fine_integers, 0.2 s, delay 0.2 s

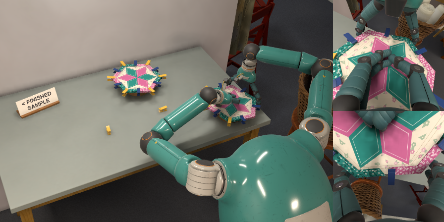R 558 -261 857, 1 0 -100, 94 34 1, 126, tips 0 -90 136, 12 88 137, -12 88 137. L 521 -180 885, 28 -78 -55, -90 -41 12, 0, tips 0 8 144, 12 -2 146, -12 1 141. Base. Camera -693 833 2182, 65 -36 -67, -45 -89 5
55822,-26116,85746,18025,25623,56,12610,0,-8974,13575,1151,8837,13743,-1152,8807,13721,52117,-17982,88473,20104,-12016,9699,0,0,841,14429,1152,-155,14599,-1151,92,14105,0,0,0

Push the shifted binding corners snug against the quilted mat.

55822,-26147,86222,18028,25633,56,12610,0,-8655,13832,1151,8252,14139,-1152,7705,14428,52124,-17933,87088,20283,-12082,9522,0,0,697,14383,1152,-109,14575,-1151,-768,14639,9,0,0
